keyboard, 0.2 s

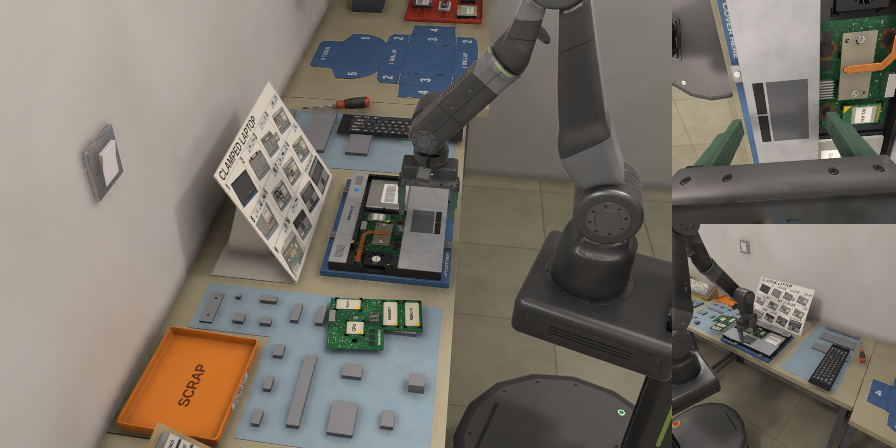R 171 877 1200, 0 100 1, -98 0 18, 93. Base. Camera 1744, -1 60 80, 100 2 0

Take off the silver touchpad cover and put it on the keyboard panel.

> f1 w1
